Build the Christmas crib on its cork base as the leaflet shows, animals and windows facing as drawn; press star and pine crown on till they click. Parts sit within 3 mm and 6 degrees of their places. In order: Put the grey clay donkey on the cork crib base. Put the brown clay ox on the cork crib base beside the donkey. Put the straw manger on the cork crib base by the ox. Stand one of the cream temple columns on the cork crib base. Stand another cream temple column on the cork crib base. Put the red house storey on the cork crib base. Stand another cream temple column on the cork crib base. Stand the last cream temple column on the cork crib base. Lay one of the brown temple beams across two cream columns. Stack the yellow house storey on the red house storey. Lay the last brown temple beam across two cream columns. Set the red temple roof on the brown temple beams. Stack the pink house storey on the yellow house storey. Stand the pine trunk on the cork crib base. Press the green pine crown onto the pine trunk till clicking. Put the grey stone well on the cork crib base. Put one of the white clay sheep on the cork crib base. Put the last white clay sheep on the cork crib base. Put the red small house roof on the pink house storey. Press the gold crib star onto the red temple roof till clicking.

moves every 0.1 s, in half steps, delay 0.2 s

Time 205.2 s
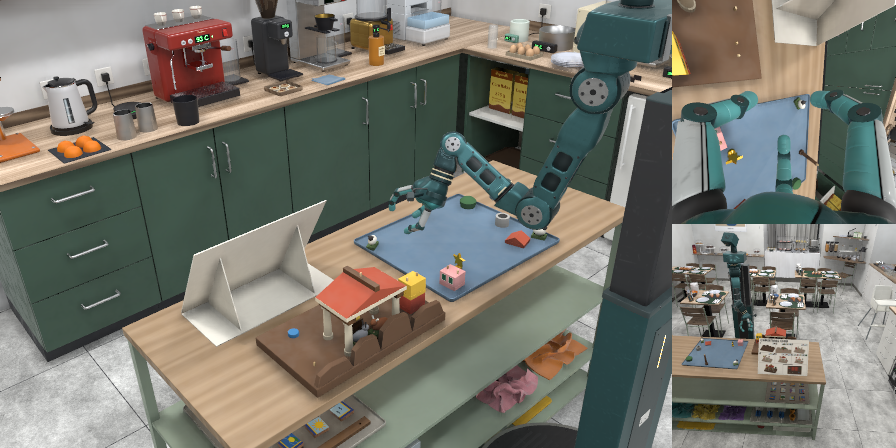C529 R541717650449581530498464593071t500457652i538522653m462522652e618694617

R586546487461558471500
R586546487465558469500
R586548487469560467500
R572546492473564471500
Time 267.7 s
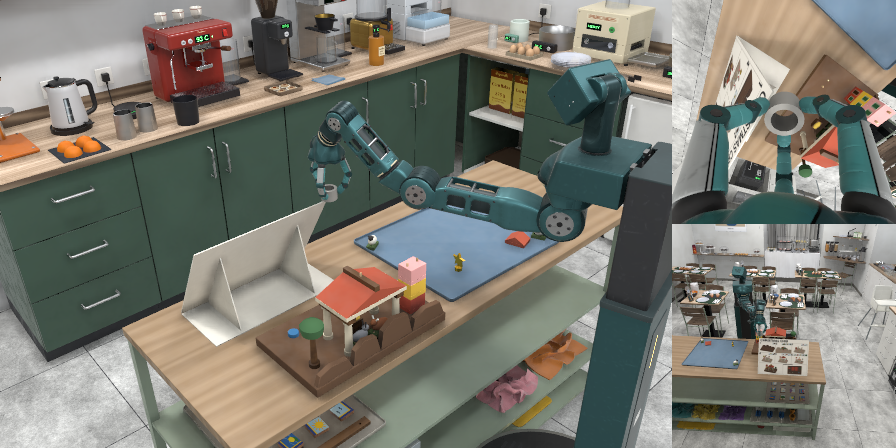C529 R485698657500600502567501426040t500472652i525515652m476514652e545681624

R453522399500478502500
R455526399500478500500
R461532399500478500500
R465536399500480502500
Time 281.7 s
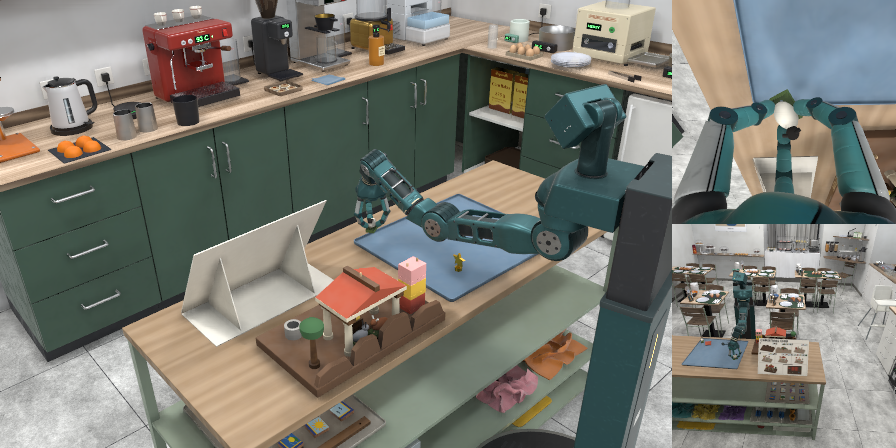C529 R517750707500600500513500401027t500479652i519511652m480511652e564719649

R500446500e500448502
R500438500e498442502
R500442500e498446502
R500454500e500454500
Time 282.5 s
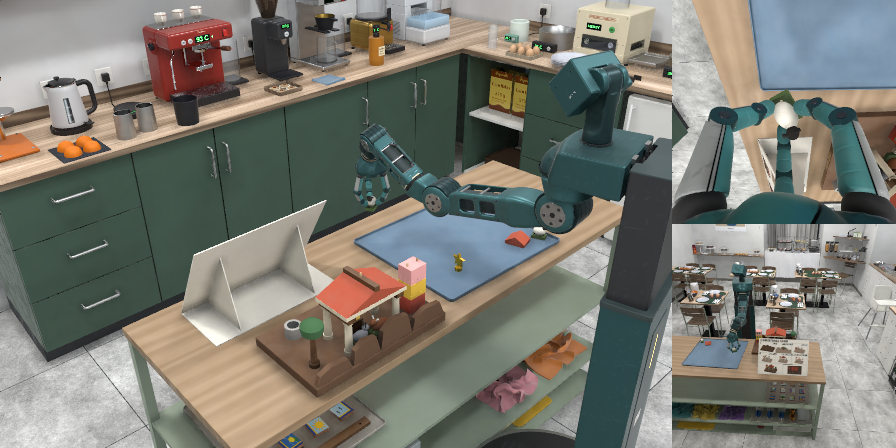C529 R517730707500600500513500401027t500479652i519511652m480511652e564700649

R500454500e500454500
R500454500i490496496m510495495e500454500
R500454500e500454500
R500452500e500454500
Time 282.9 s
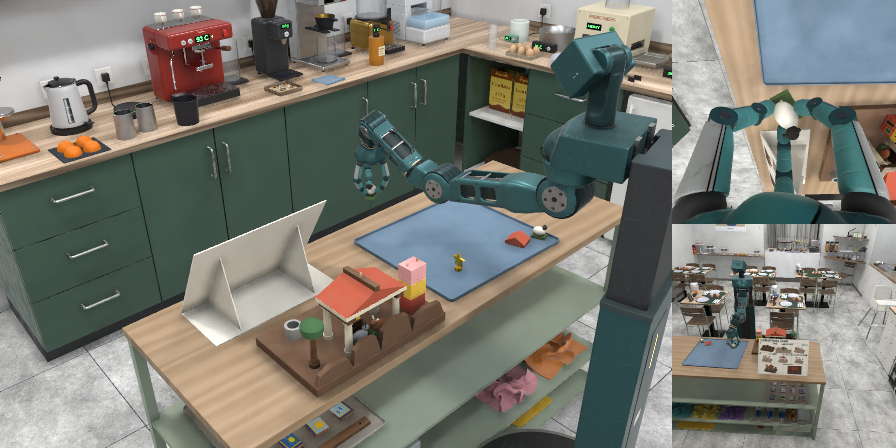C529 R517720708500600500513500401027t500479652i519511652m480511652e564690649

R500456498e500456500
R502456498i490496496m510496496e500456500
R500454500t500504498i493497497m507497497e500454500
R500456500i493497497m507497497e500454500
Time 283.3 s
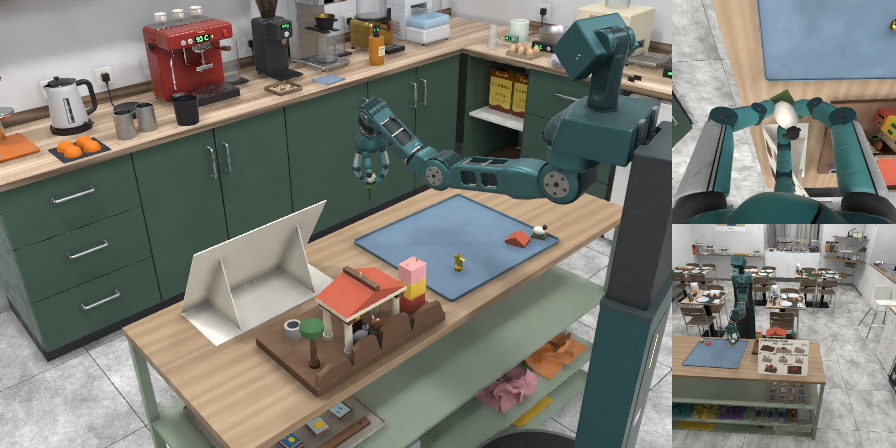C529 R517710707500600500513500401027t500479652i519511652m481511652e564680649

R500456500i493497497m507497497e500454500
R500460500i493497497m507497497e500458500
R500468500i493497497m507497497e502464500
R502480500i493497497m507497497e500476500
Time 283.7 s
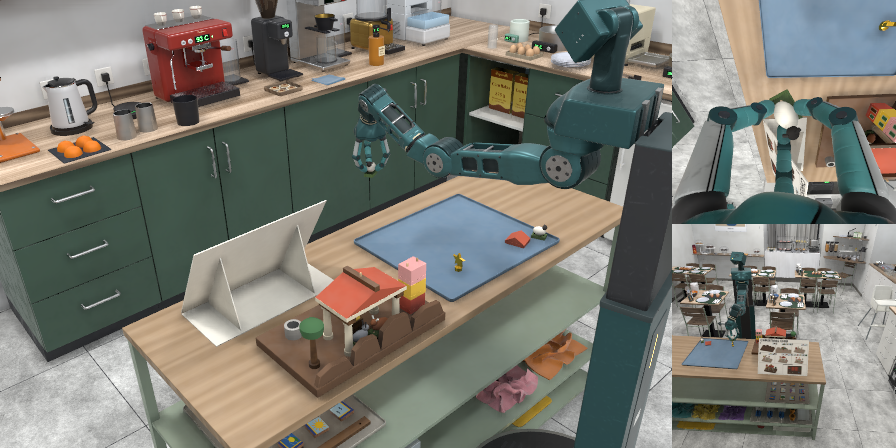C529 R517701707500600500513500401028t500479652i519511652m480511652e564671649

R500488500i493497497m507497497
Ri493497497m507497497
Ri493497497m507497497
Ri493497497m507497497
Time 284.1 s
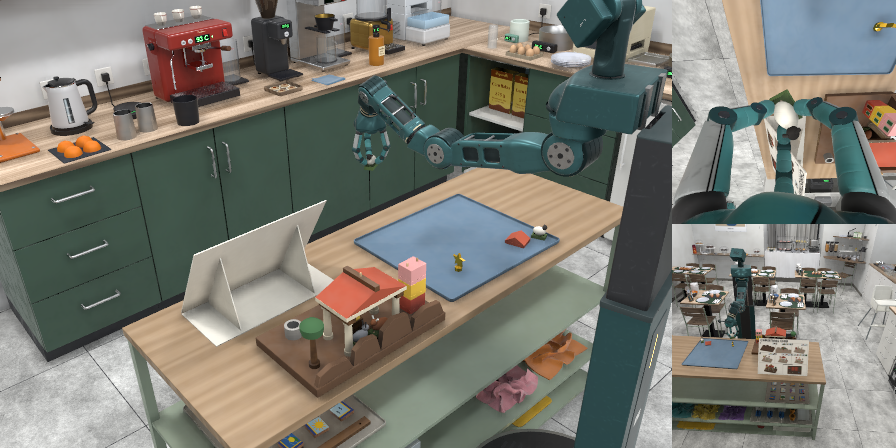C529 R517696707500600500513500401028t500479652i519511652m480511652e564666649

Ri493497497m507497497
Ri493497497m507497497
R498500488500502500500i493497497m507497497
R493500472500506500500i493497497m507497497
R487502450500510500500i493497497m507498497
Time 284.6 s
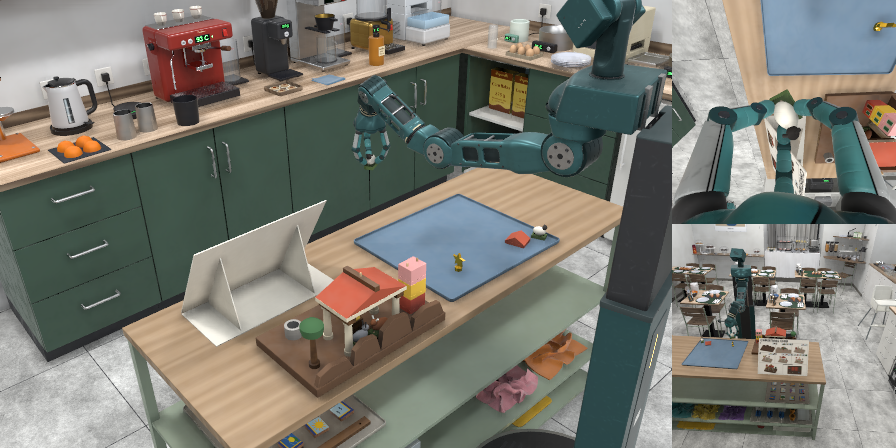C529 R517696707500600500513500401028t500479652i519511652m480511652e564666649

R484504434500512500500i493497497m507498497
R484512416500516500500i493497498m507498498
R485516404498518498500t500505498i492497497m508497497
R489524396498520498500t500506498i491496497m509497497
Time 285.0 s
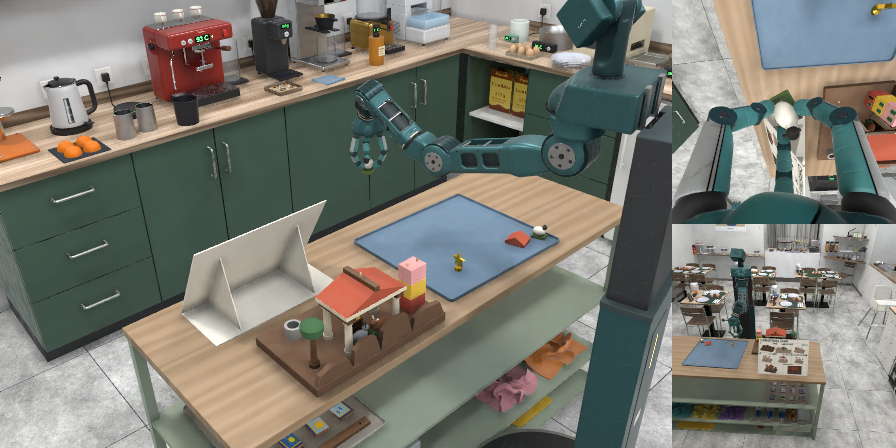C529 R515697699500600501506501400028t500479652i519511652m480511652e562671644

R493530396500520498500t500507498i490496496m510496496
R497540400500520500500i490496496m510496496
R499548402498520500500i490496496m510496496
R499558410500516502500i490496496m510496496
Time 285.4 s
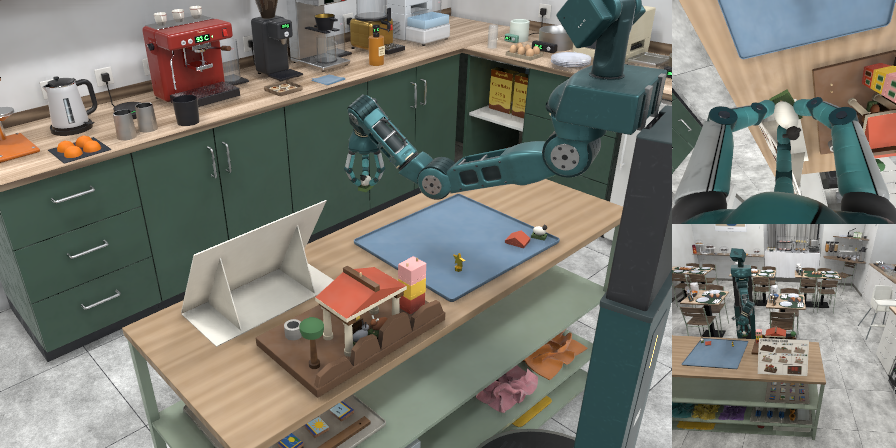C529 R512701678500600501493501400027t500479652i519511652m480511652e558681632

R498568416506514504500i490496496m510496496
R498578424506512504500i490496496m510496496
R502584432502510502500i490496496m510496496
R508588440500510502500i490496496m510496496
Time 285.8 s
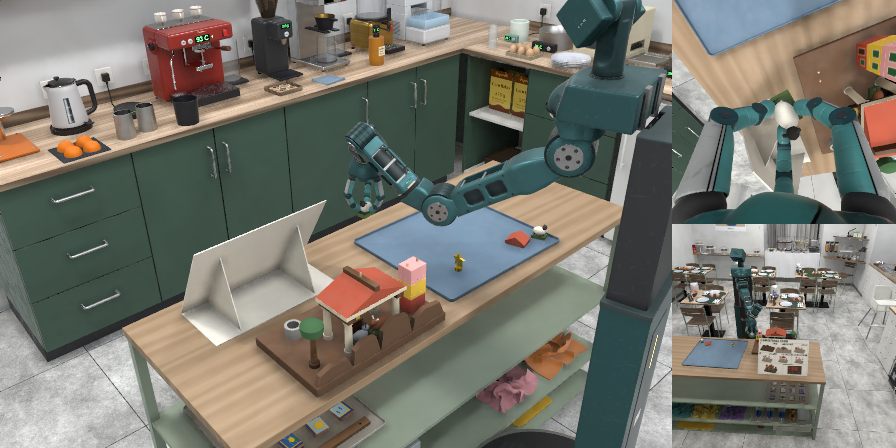C529 R512713659498600503480502402027t500479653i519511652m480511652e560694620

R512590446496512500500i490496496m510496496
R519590451494512496500t500506497i490496496m510496496
R521588457492512494500i490496496m510496496
R519580469494510494500i490496496m510497496
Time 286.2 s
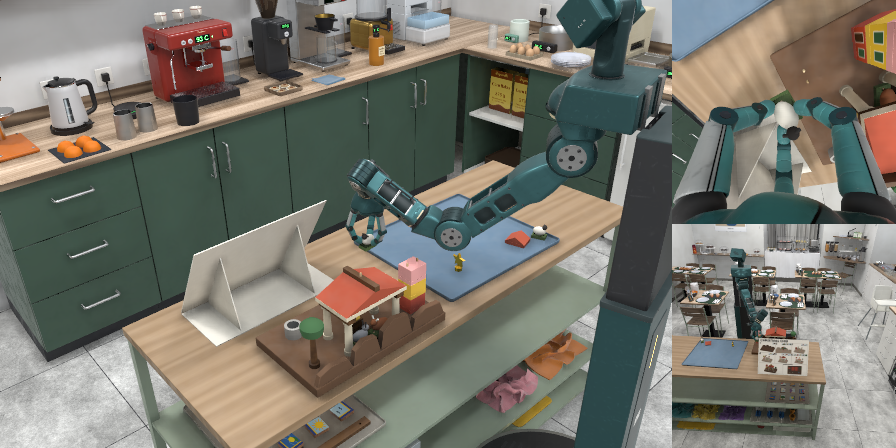C529 R513732646497600504472503404027t500479653i519511652m480511652e567705610

R511572480i489496496m510497496
R506558490498502498500i489496496m510497496
R504544496i489496496m510497496
R500524500i490496496m510497496
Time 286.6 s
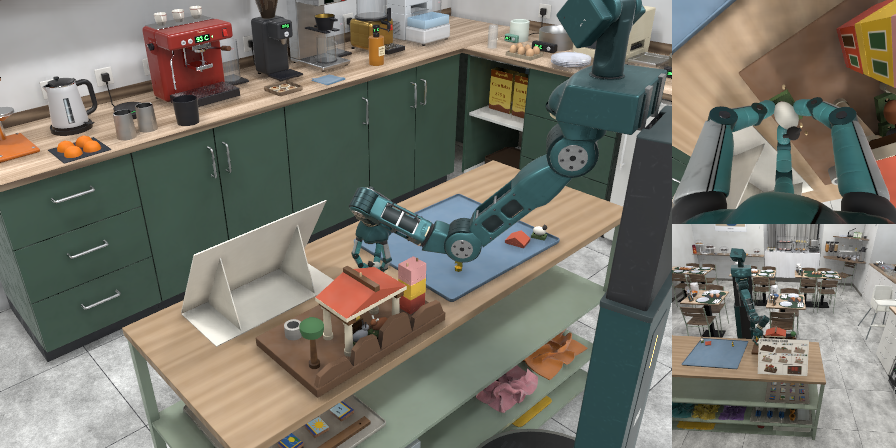C529 R517749639500600500466500406027t500479652i519511652m480511652e572710607

Ri490496496m510497496
Ri489496496m510497496
Ri489496496m510497496
Ri489496496m510497496
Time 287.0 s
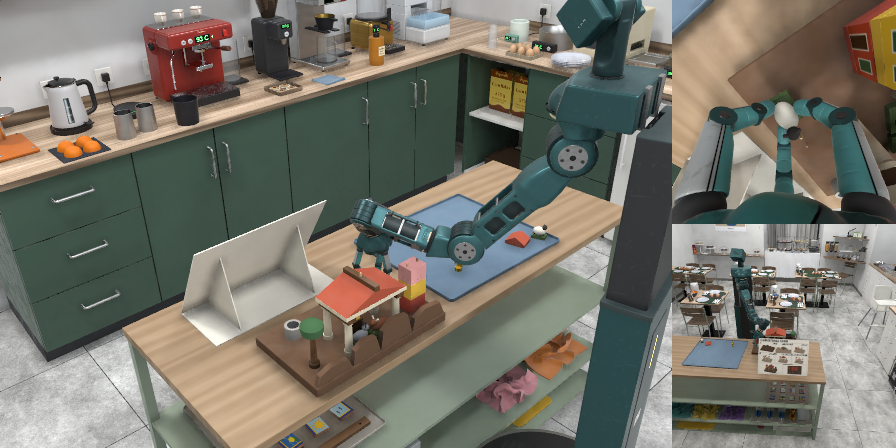C529 R517755638501600500465500406027t500479652i519511653m480511652e573711606

Ri489496496m510497496
R500502500i489496495m511497496
R500504502502502498500i489496495m511497496
R500508502i489496495m511497496
R498510500500500498500i490496496m511497496
R500512500i490496496m511497496
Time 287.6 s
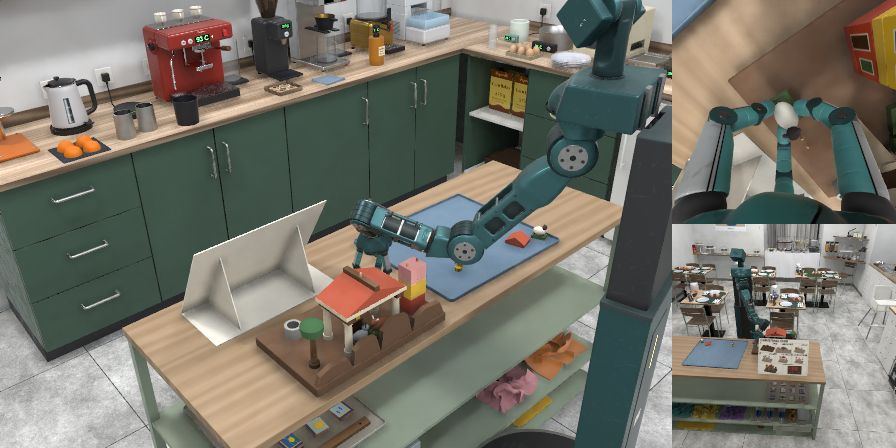C529 R517756638502600500465501406027t500479652i519511652m480511652e573711606

R500510500i490496496m511497496
R500510500t500506498i490496496m511497496
R500510500i490496496m511497496
R500510500i490496496m511497496
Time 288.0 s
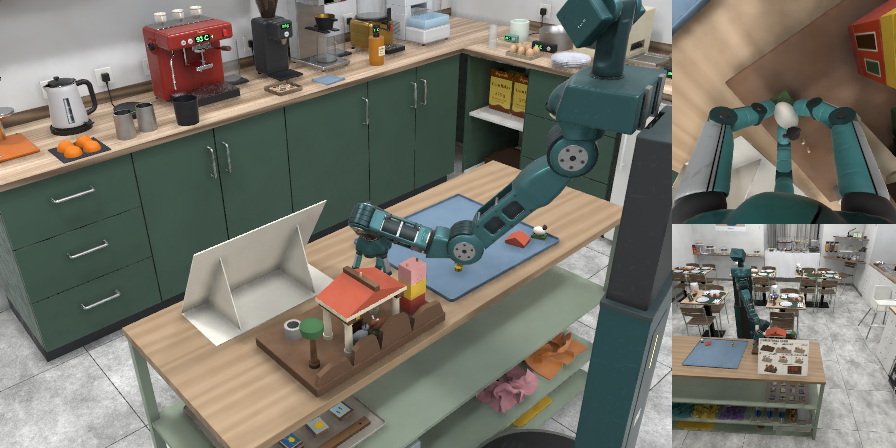C529 R517758638502600500465501406027t500479652i519511652m480511652e573711606

R500508500i490496496m511497496
R500506500i490496496m511497496
Ri489496496m510497496
Ri489496496m510497496
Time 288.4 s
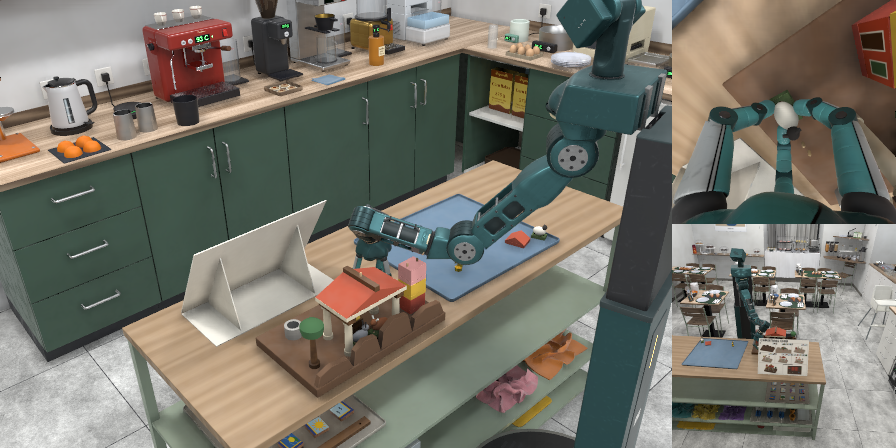C529 R517760638502600500465501406027t500479652i519511652m481511652e573711606

Ri490496496m510497496
Ri489496496m510497497
Rt500504498i492497497m507498497
Rt500501499i498499499m502499499
Rt500499500i501500500m499500500
Rt500499500i501501500m499501500
Rt500498500i502501500m498501500
Rt500497500i502501500m498501500
Rt500494500i504502500m496502500
hold
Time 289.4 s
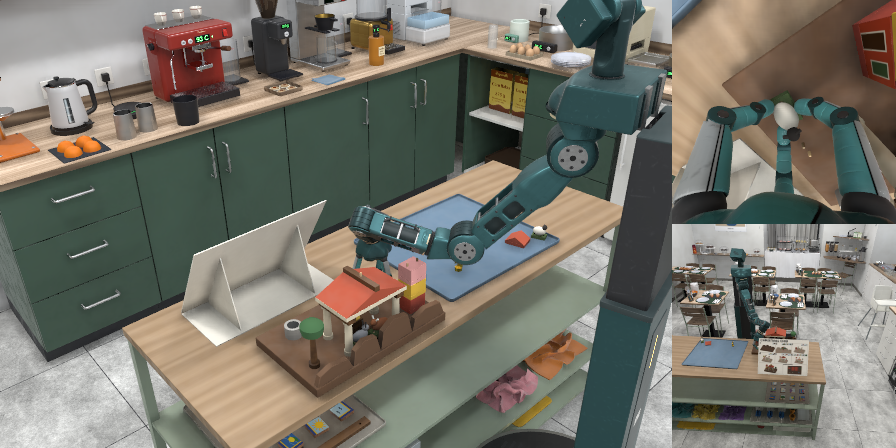C529 R517760638502600500465501406030t500478652i520512653m479512652e573711606

Rm498501500
hold
R500496502
R500480500
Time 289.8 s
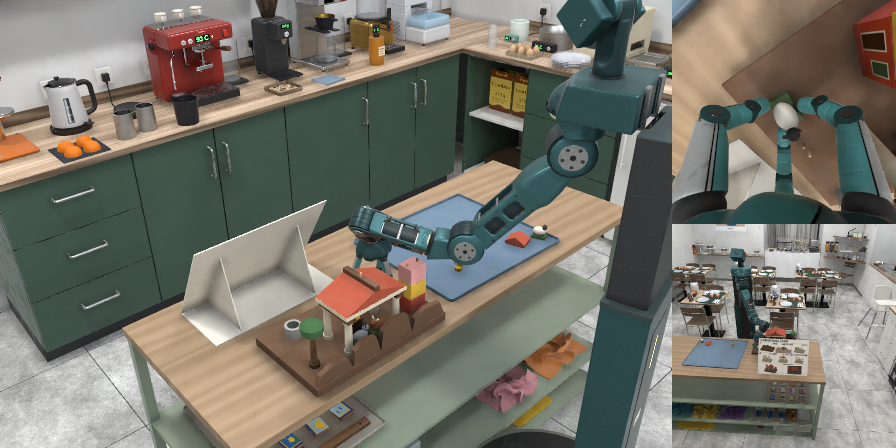C529 R517760638502600500465501406040t500472652i524514653m476514652e573711606

R500462502500502500500
R502448506
R509444520500504500500
R523456549500512500500
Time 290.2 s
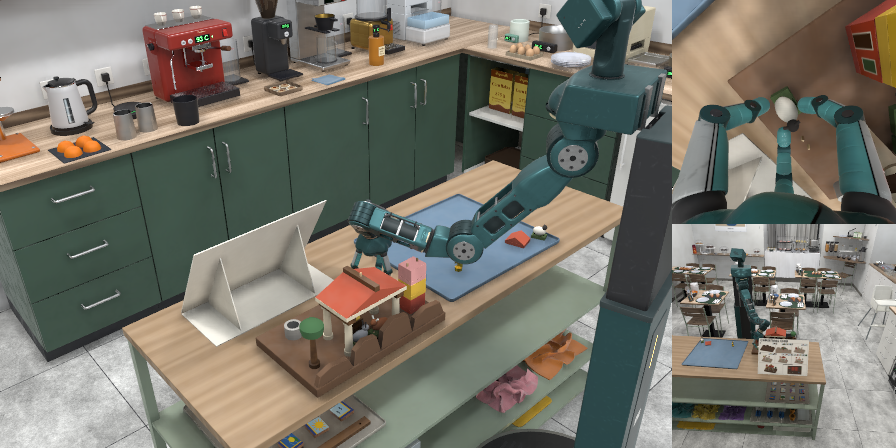C529 R517755639502600500464501407040t500472652i524514653m476514652e572711606

R536470581500518500500
R549482599500522500500
R555488600500524500500
R561494598500524500500
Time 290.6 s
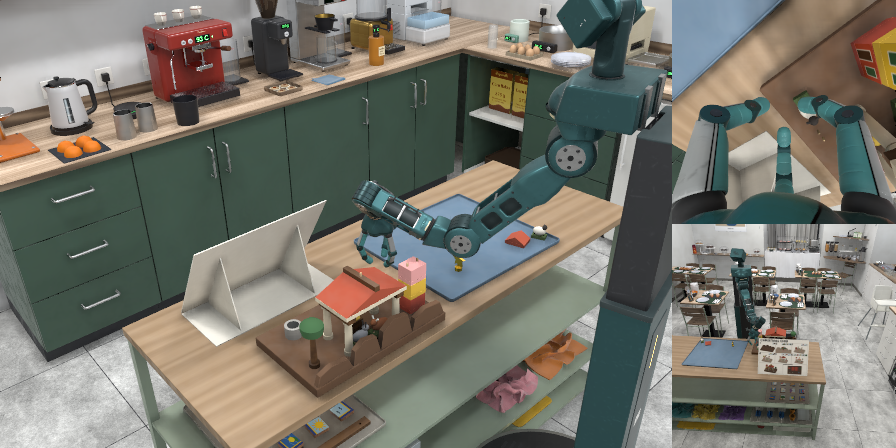C529 R522746650502600500456501410040t500472652i524514653m476514652e572709612

R565494594500524500500
R571496590500524500500
R575498588502524500500t500499500i501501499m499500500
R581500584502524500500
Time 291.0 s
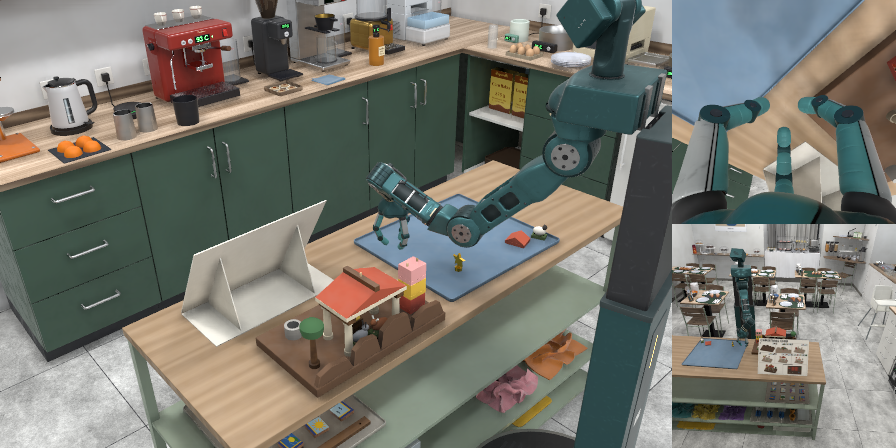C529 R535745671501600499441500419040t500472652i524514653m476514652e576709622

R584500580500524498500i501501500
R588500573500524498500
R590500569502524500500
R594502565502524500500
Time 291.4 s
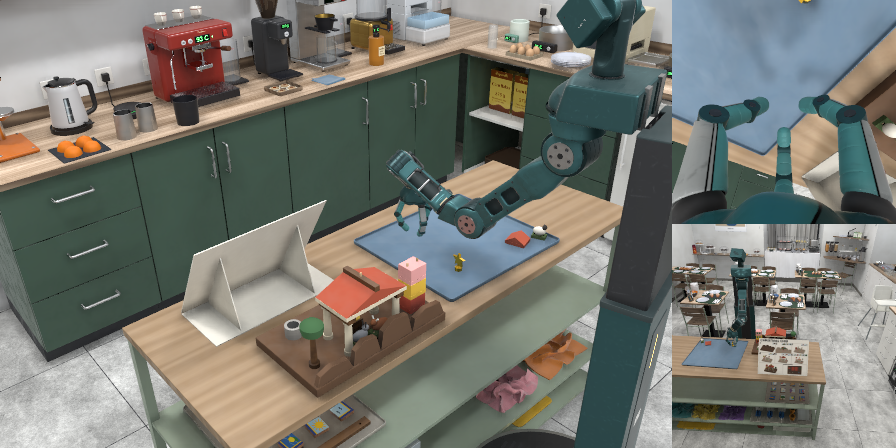C529 R553745688501600499428500431042t500471652i525515652m475514652e583708632

R598502561502524500500
R600502557500524500500
R604502551500524500500
R605502545500522500500
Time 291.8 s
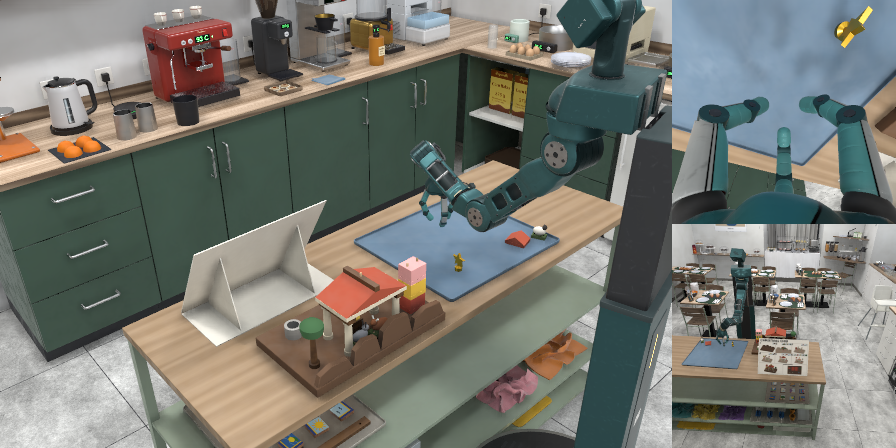C529 R573745701500600499417500445042t500471652i526515652m475514652e592708640

R607504539502522500500
R609504535502524498500
R611504529502524498500
R613506525500524500500
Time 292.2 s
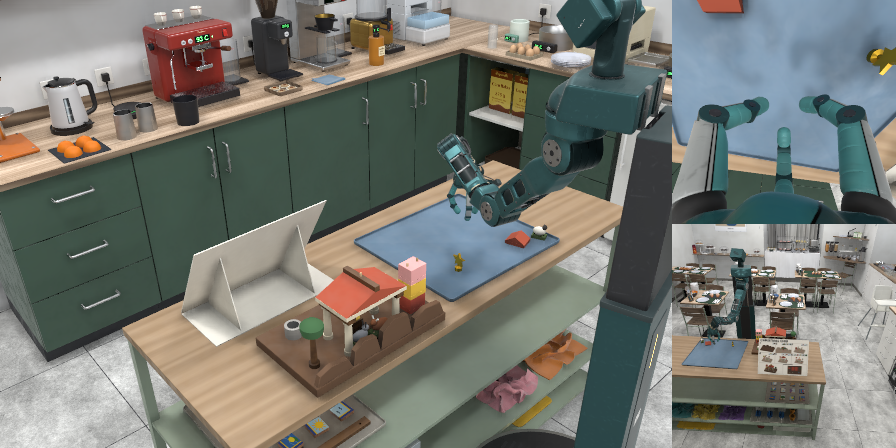C529 R595746711500600499409499459042t500471652i526515652m475514652e602709645

R615508519500524500500
R614508513502524498500
R614508505502522498500
R612510501500522500500
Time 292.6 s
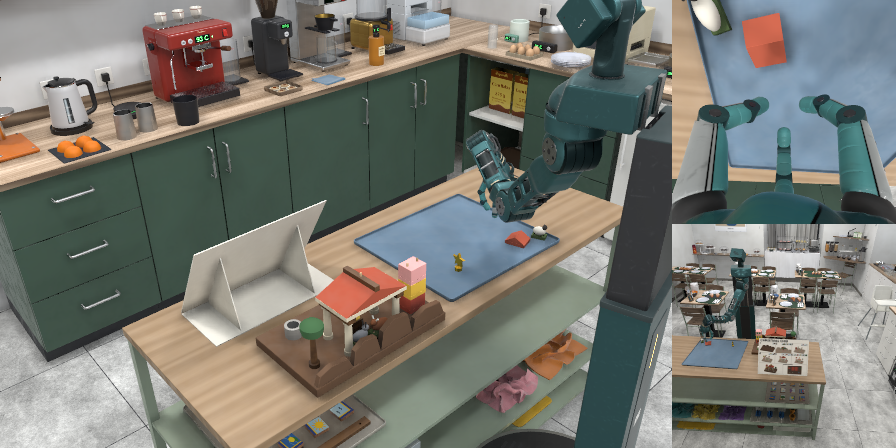C529 R619747715500600499403500476042t500471652i526515652m475514652e613708649

R606512497500522500500
R592514493500520500500
R576516492500516498500
R556516492500510498500
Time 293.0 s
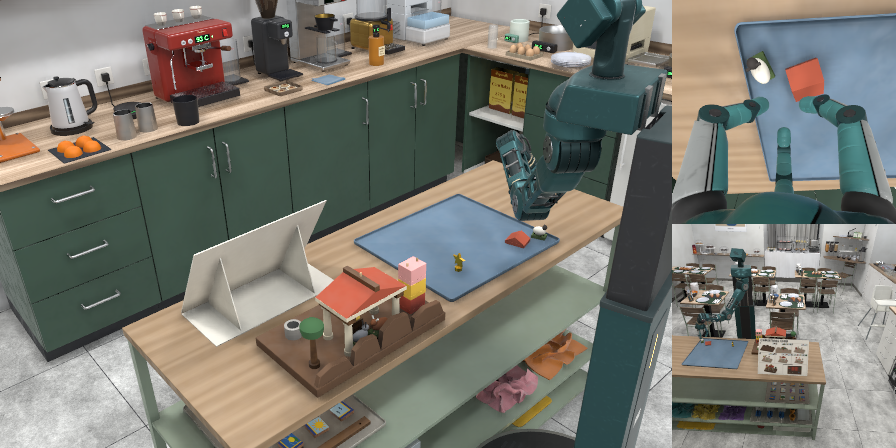C529 R642750715499600500400499492042t500471652i526515652m475514652e624709650

R536516493502506498500
R518510495502504500500
hold
R500500500
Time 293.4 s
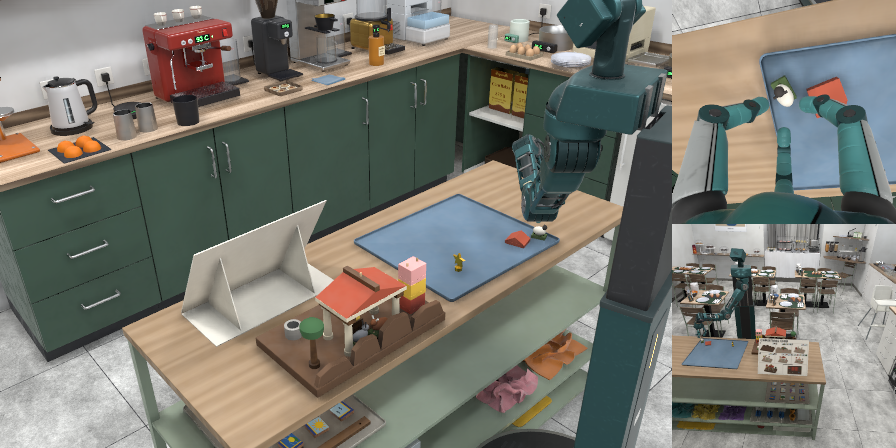C529 R652753713500600500400500499042t500471652i526515652m475514652e630709649

hold
R498504500i499499500
R498514500500500498500t500504499i495497498m504498499
R498526500t500500501i499500500m499500500
R498538500t500503499i496498499m504498499
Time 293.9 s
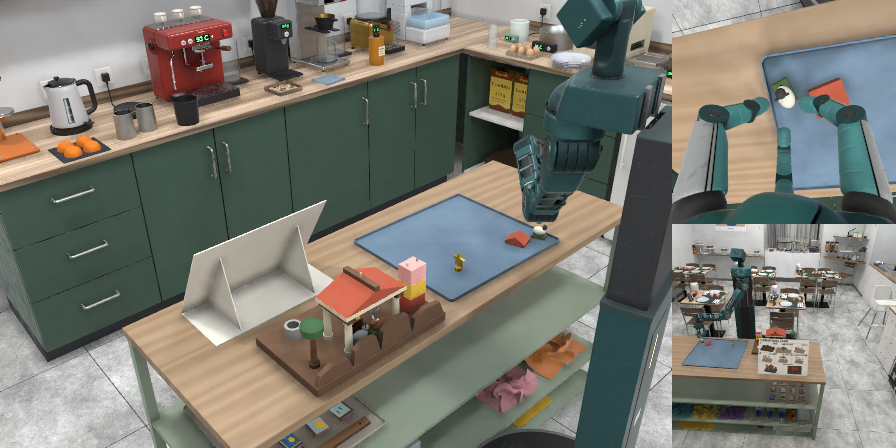C529 R653753714500600500400500500042t500471652i525515652m475514652e630710649

R498544502t500499501i502501501m499501501
R500536500
R500526500
R500520500
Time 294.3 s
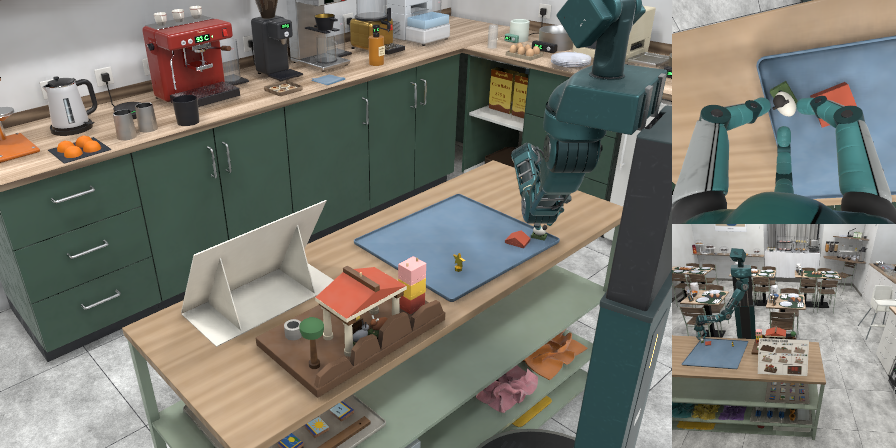C529 R652761714500600500400500500037t500473652i522513652m477513652e630710648

R500518500
hold
hold
Rt500502500i499500500m501500500
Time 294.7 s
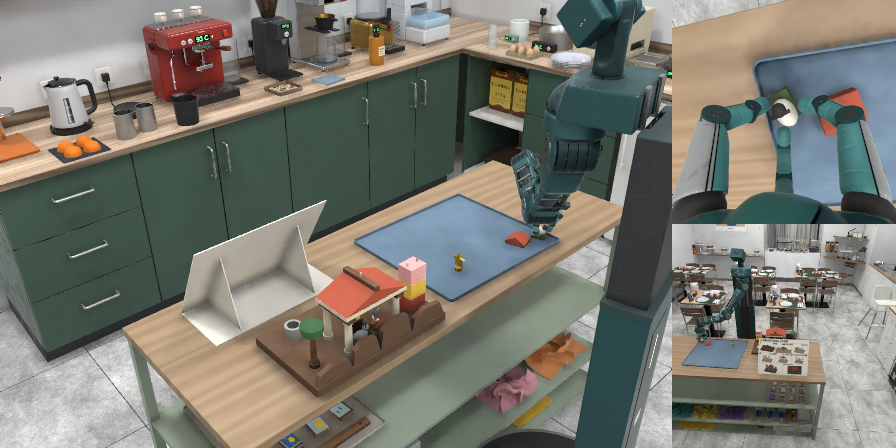C529 R652766714500600500400500500040t500472653i524514652m476514652e630711648

R500500498t500506500i496498500m504497500
hold
Rt500506500i496498500m504497500
Rt500505500i496497500m504497500
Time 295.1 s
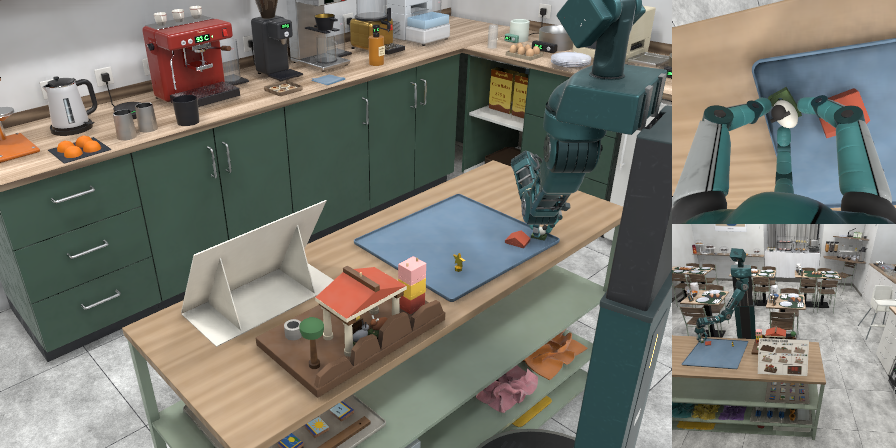C529 R652766714500600500400500500035t500475653i523513652m477513653e630711648

Rt500502499i496497500m505497500
Rt500503499i498499499m502499499
Rt500506497i494497497m506496497
Rt500509496i491495495m509495495
hold
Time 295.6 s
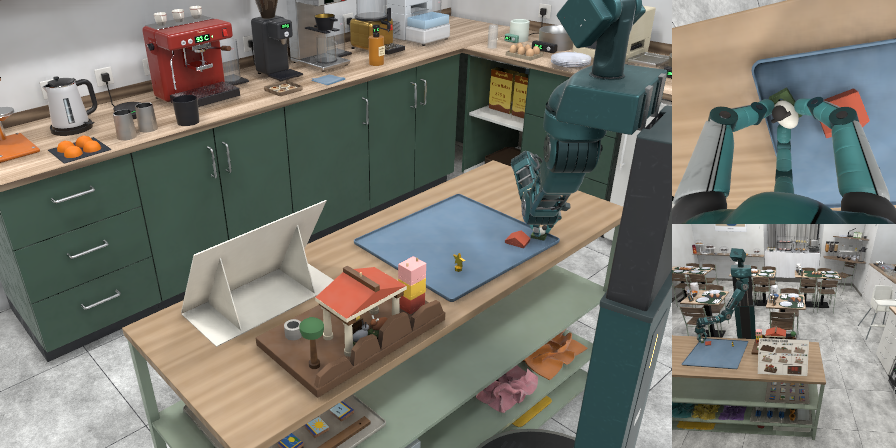C529 R652766714500600500400500500029t500478653i520512653m480511653e630711647

Ri491495496m509495496
hold
hold
R500482500
R498462500498502500500
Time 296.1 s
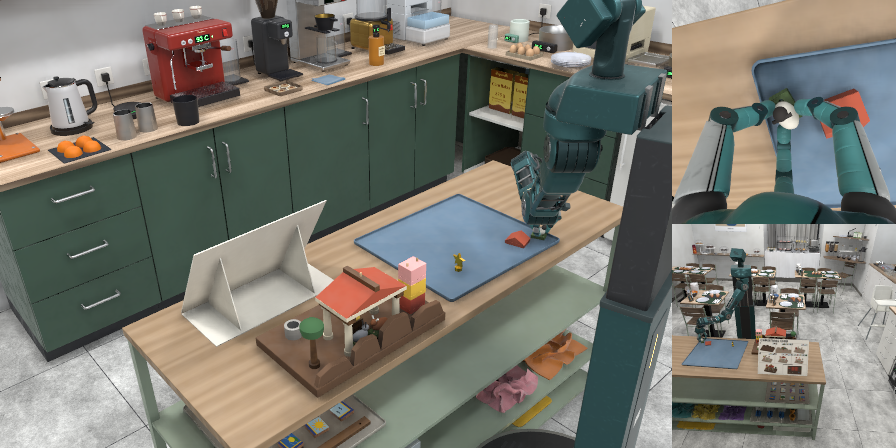C529 R652766714500600500400500500027t500480652i520511652m481511652e630711647

R490440500500504500500
R478430499500508500500
R454428495500516500500
R432434498502522498500
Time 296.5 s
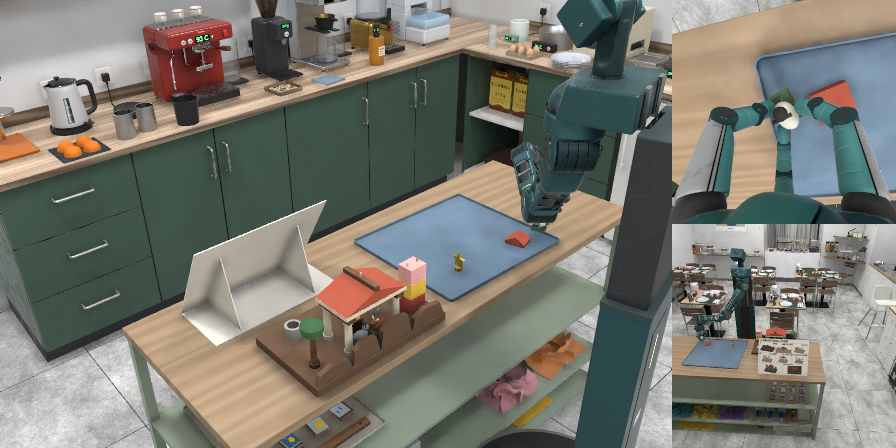C529 R651757714501600500400501502027t500480652i520511652m481511652e629710648

R419444518514518496500
R413456541526512495500
R407464549530508497500
R403470545532508499500
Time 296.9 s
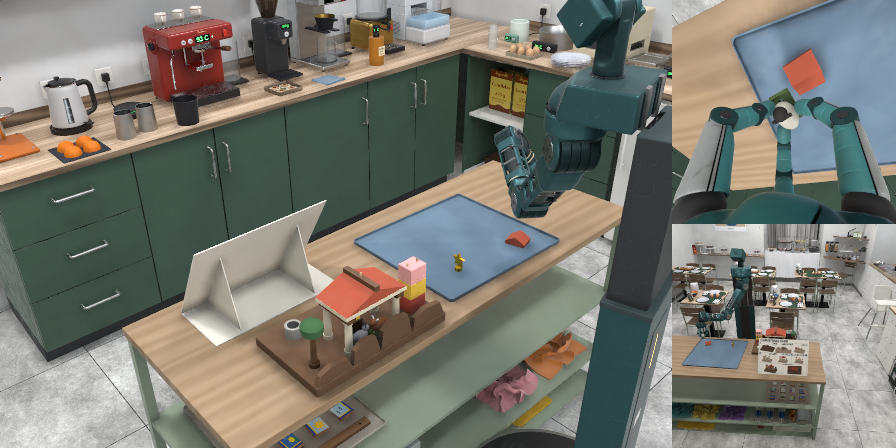C529 R637744716503600507401502514027t500480652i520511652m481511652e623708651

R399476539532510505500
R395480535530510511500
R393484529529510517500
R391488523527510521500
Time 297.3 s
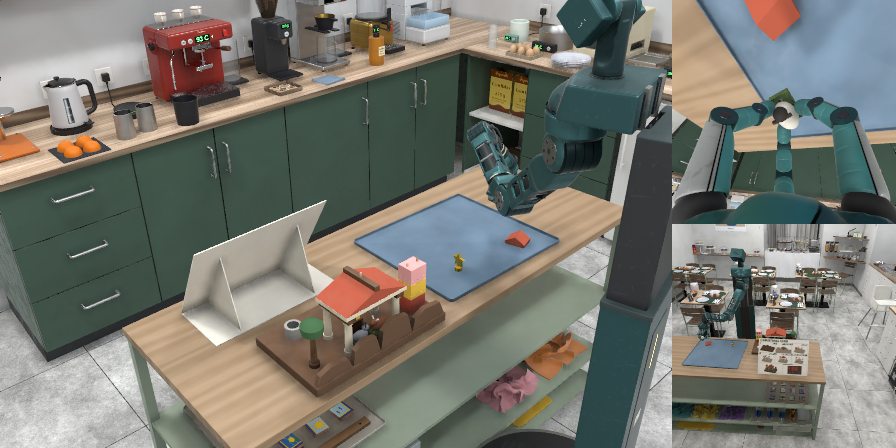C529 R617738726504595530402497521027t500480652i520511652m481511652e613706652

R390492515525512525500
R390492511521514529500
R390494503517516534500
R390494497515518538500
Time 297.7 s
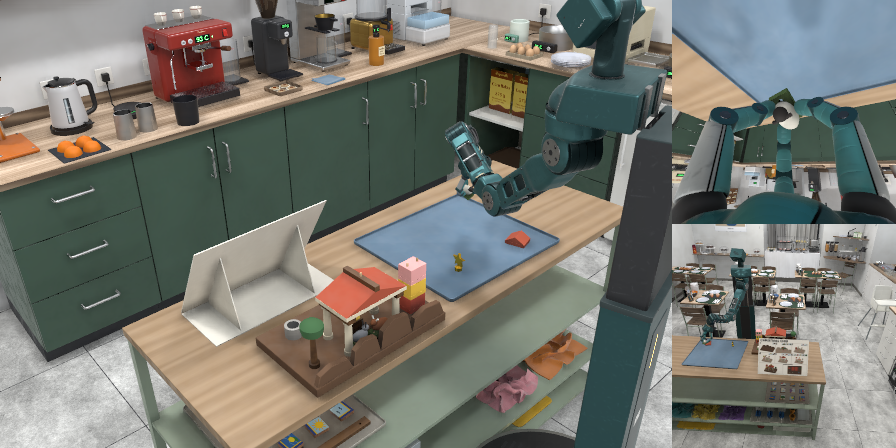C529 R593736731493588547406478527027t500480652i520511652m481511652e604704651

R390496489511522542500
R391496483505524544500
R393496475497528546500t500506498i490495496m510496496
R395496469493530548500
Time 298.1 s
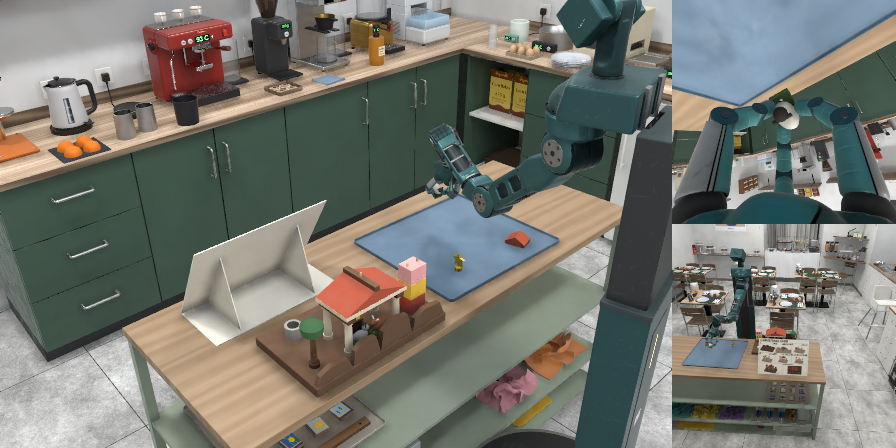C529 R569735730478579558421451537027t500480652i520511652m481511652e598704649

R397498459487532548500
R401500451481532545500
R406500441473532541500i490495496m510496496
R410502433469532539500i490495496m510496496
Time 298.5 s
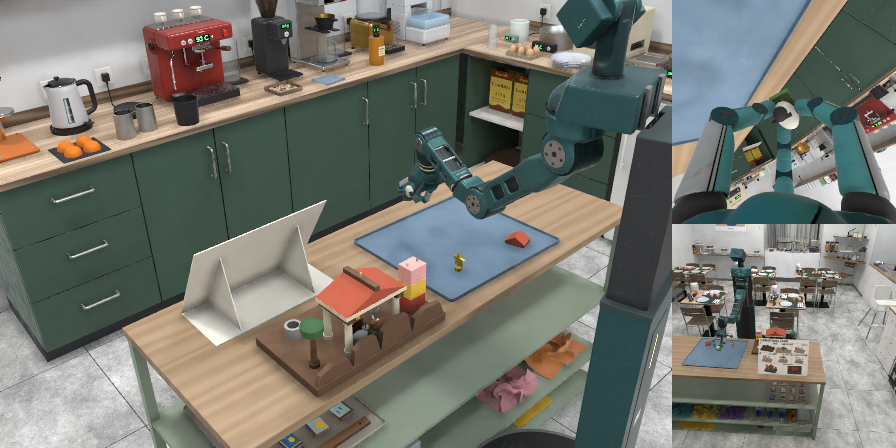C529 R547734723466572560451432555027t500480652i520511652m481511652e592703647

R418502424465532535500i490495496m510496496
R424504420461532529500i490495496m510496496
R431504414459528521500i490495496m510496496
R435504408458526515500m510496496
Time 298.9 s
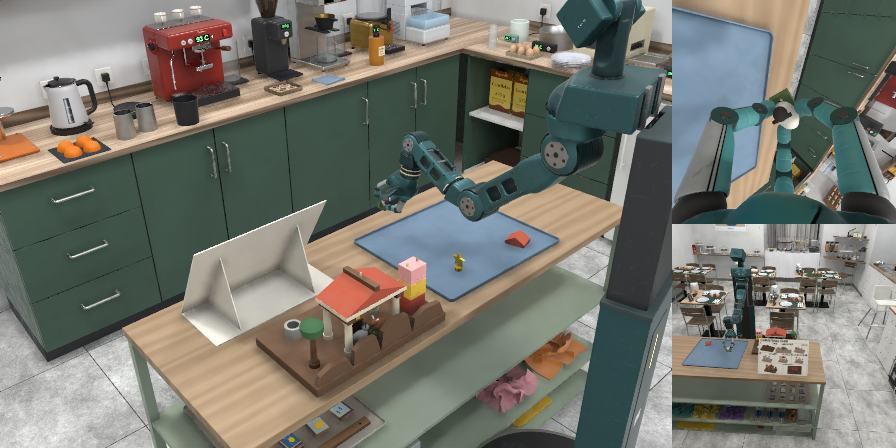C529 R528734709460575552485438577027t500480652i520511652m481511652e587703644

R443504406458524509500m510496496
R449504401460520503500i490495496m510496496
R455504399462518499500m510496496
R461506397464516493500m510496496
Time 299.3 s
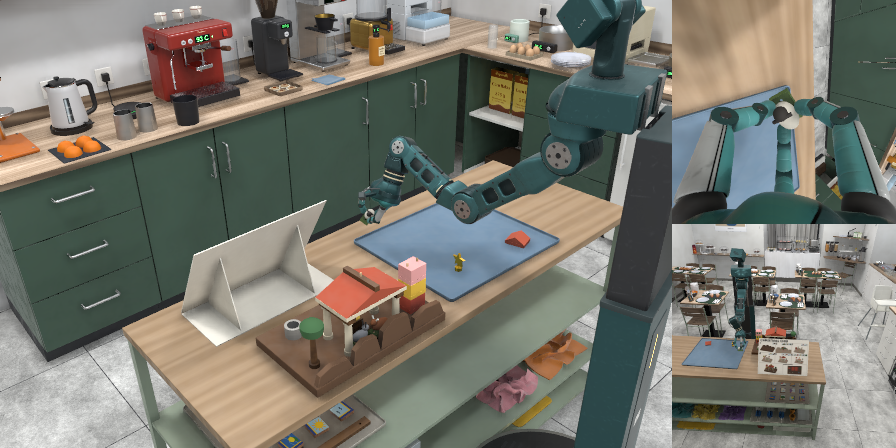C529 R515736689461585536506463593027t500480652i520511652m481511652e582702640

R467508395468514489500m510496496
R471510393472512485500m510496496
R477512391475512481500i490495496m510496496
R481514393477510477500m510496496
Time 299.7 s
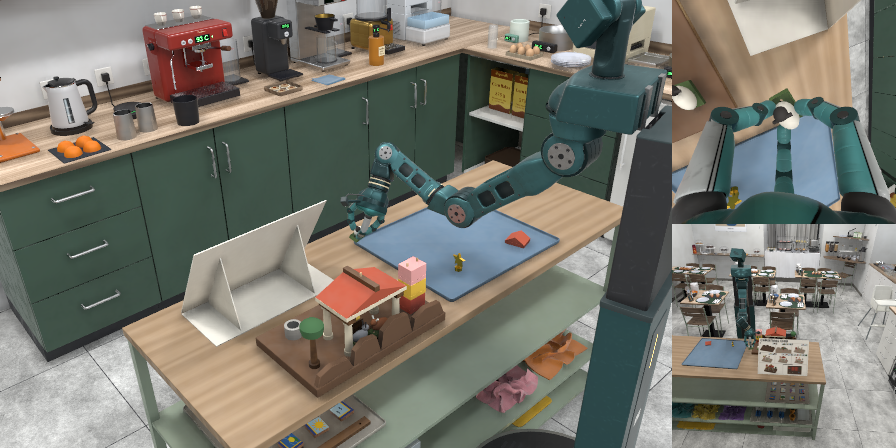C529 R507737667470594518516486598027t500480652i520511652m481511652e577702635

R489518390481508473500m510496496
R493520392485508470500m510497496
R489526400491512474500m510497496
R481532413495516482500i490495495m510497495
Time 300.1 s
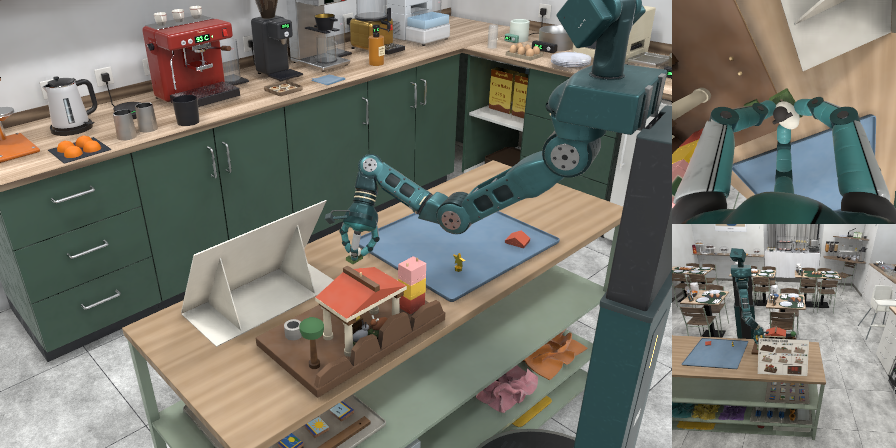C529 R504741643488599505521497598027t500480652i520511652m481511652e571701627

R476540431498518492500i490495495m510497495
R475546451498516498500i490495496m510497496
R481544475i490495496m510497496
R492538492500504502500i490495496m510497496
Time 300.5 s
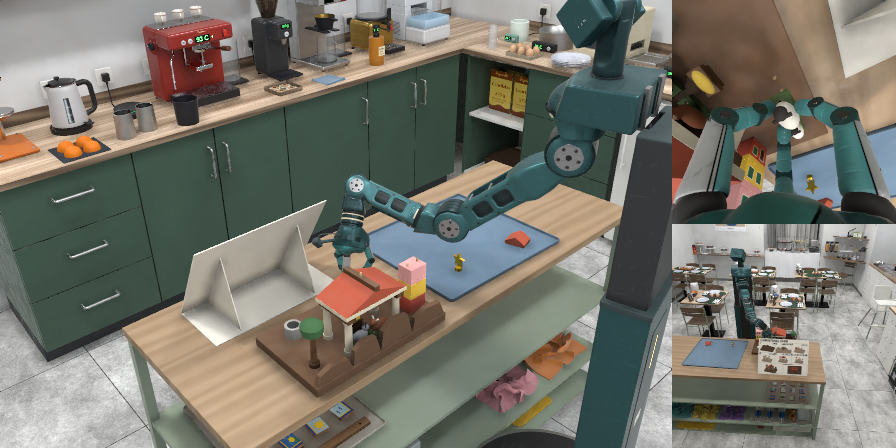C529 R500748626500600503532498595027t500480652i520511652m481511652e566702618

R498522500i489495495m510497496
Rt500505498i489495495m510497496
Ri490495495m510497496
Rm510497496
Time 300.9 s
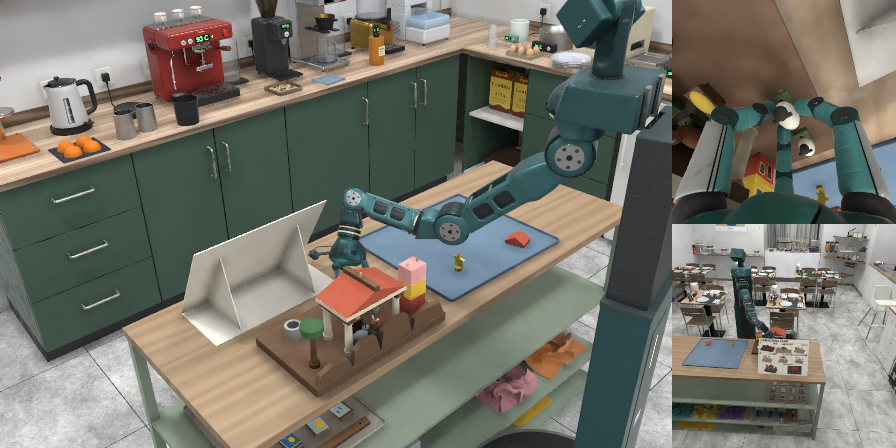C529 R499755624500600502535498594027t500480652i520511652m481511652e566703616

R500500500t500503499i493497497m507499498
R500504500496500504500i493497497m507499498
R498508498494502506500i492496497m507499498
R500510500i491496497m508499498
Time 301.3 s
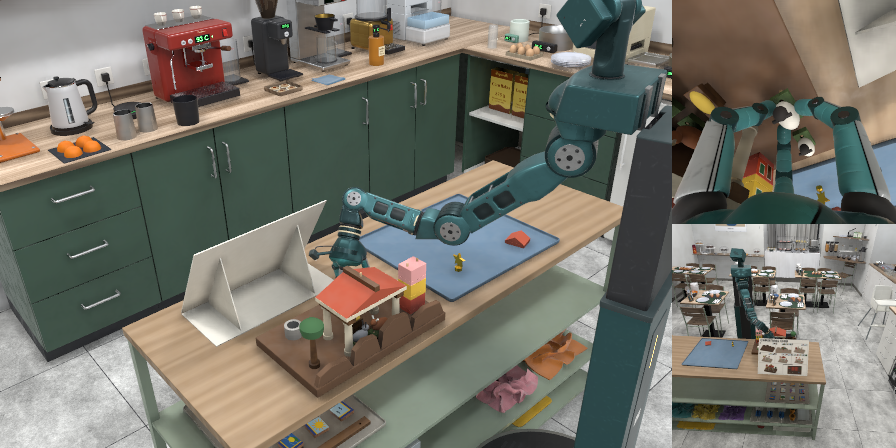C529 R499755624499600502535498594027t500480652i520512652m481511652e567703616

R500510500i491496497m508499498
R500510500i491496497m508499498
R500510500i491496497m508498497
R500510500i491496496m508498497
